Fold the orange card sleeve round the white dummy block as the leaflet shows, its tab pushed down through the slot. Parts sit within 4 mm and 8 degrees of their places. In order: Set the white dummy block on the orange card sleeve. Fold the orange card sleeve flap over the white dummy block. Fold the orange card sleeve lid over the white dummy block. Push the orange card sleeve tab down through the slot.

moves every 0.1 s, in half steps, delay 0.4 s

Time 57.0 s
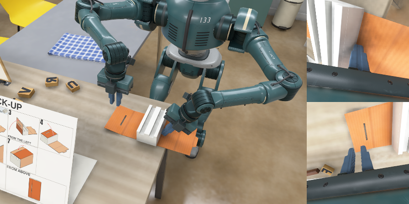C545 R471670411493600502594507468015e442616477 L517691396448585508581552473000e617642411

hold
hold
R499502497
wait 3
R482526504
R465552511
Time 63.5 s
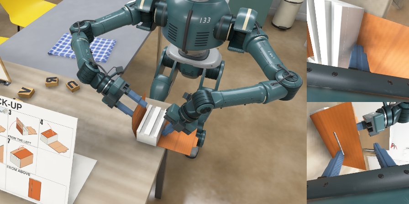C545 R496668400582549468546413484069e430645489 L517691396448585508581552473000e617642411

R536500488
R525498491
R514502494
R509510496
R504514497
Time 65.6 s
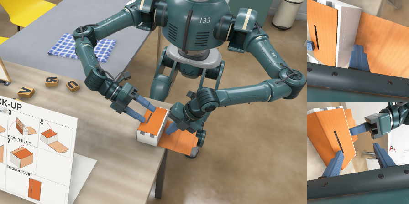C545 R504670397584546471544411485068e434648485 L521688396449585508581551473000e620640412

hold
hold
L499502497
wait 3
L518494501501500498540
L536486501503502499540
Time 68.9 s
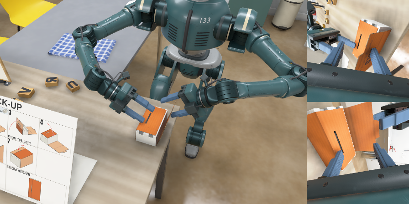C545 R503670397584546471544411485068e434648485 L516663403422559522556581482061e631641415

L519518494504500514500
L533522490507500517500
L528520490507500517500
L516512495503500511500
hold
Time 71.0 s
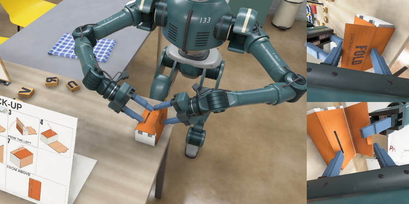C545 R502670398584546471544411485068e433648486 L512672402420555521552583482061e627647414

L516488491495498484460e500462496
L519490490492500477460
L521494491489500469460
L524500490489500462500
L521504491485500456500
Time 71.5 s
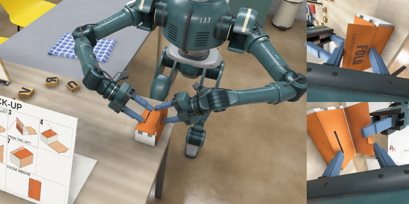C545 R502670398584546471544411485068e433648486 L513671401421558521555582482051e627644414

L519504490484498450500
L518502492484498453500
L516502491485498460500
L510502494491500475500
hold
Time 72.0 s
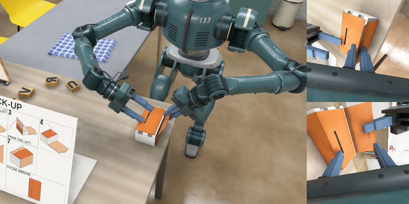C545 R502670398584546471544411485068e433648486 L519671399442580514576559474006e622633412

hold
hold
hold
L494492503501500503540
L485482508502502505540
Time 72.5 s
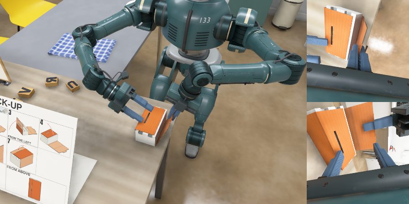C545 R502670398584546471544411485068e433648486 L522671398468595505590532470003e613624411

L467472514503502511540
L452470517505500516538
L442478519506500519500e480498499
L442490519507500520500
L452502517508500523500
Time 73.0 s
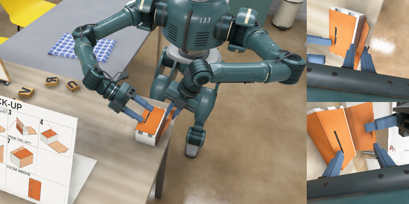C545 R502670398584546471544411485068e433648486 L520669400465594506589535469019e612624411

L464512512508500523500
L476516507506500519500
L485518503505500516500
L492518502506500514500
L495518502505500512500
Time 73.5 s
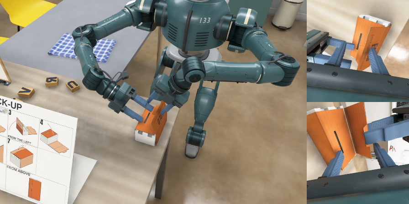C545 R502670398584546471544411485068e433648485 L506665404449585512581552472053e608625410

L497512501502500508500
hold
hold
hold
L503506499
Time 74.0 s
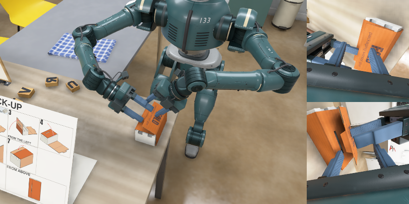C545 R502670398584546471544411485068e433648486 L503669405438577515573564475052e610633410

L505506498
L504508497
hold
L496506500
L492506502
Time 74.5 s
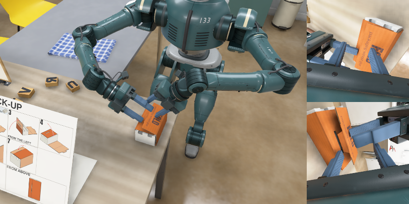C545 R502670398584546471544411485068e433648486 L504669405437576515572564475052e611633410

hold
L497506501
L498508499
L498510499
hold
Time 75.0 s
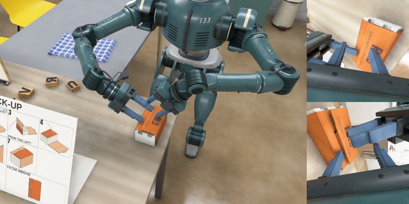C545 R502670398584546471544411485068e433648486 L503670405437576515572564475052e611634410

hold
R499498502 L500494500
R495484504503500504500 L504480497
R475462521501504514500e479458523 L523460494499498502500
R451442540500510525500e463434548 L547448489496496503500
R435442562501514532500e453428570 L567446489495494504500
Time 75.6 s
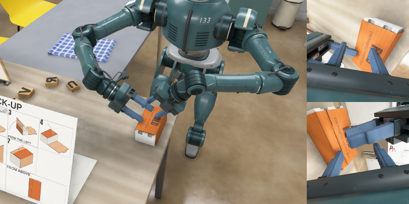C545 R502670398584546471544411485068e433648485 L503671405437576515572564475052e611634410

R429452578502514535500e457432584 L582454487495494504500
R430462580503512533500 L589460487495494504500
R439468572502510530500 L591462487495494504500
R463484544501506519500 L585470489495496504500
L574476490495496504500
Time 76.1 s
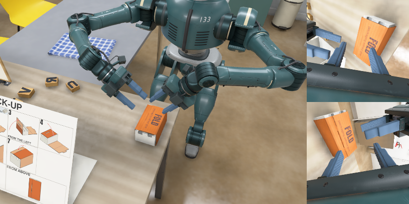C545 R493660406573559466556420481069e427636494 L512661404436576512572565476052e620630412

L544488494
hold
R500500500
hold
L501500498
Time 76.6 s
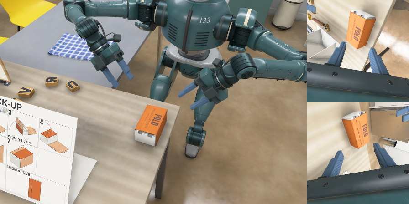C545 R481653420556573462570433476069e421628509 L535652400432573505570567476052e641630420

hold
hold
R501500503
hold
hold
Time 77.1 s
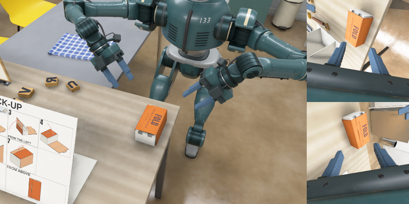C545 R481653420557573462570433476069e421628509 L536652400432573505570567476052e642630421

hold
hold
hold
hold
hold
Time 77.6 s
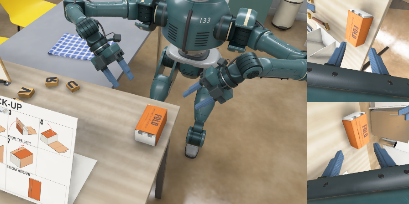C545 R481653420557573462570433476069e421628509 L536652400432573505570567476052e642630421

hold
hold
hold
hold
hold
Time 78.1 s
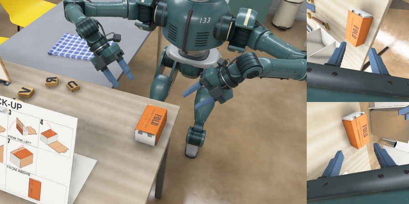C545 R481653420557573462570433476069e421628509 L536652400432573505570567476052e642630421

done
